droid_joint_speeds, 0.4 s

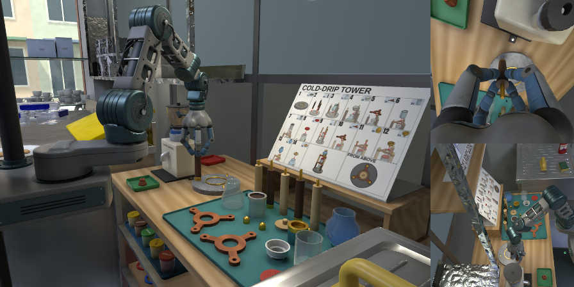R joints 15 -46 20 113 0 47 54, 527 137 902, 0 0 -100, 91 -41 0, 21, tips 0 -20 157, 20 0 158, 0 20 157, -19 0 157. Torso joints 584. Base. Camera 19 -871 1192, 49 84 -23, 86 -50 0

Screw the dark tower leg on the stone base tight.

[0.14, -0.18, 0.04, -0.09, 0.00, 0.04, -1.70, 0.71, 0.000, -0.031, -0.002, 0.030, 0.000, 0.001, 0.000, 0.037, 0.002, -0.033, 0.000, -0.001, 0.000, 0.000, 0.000, 0.000]
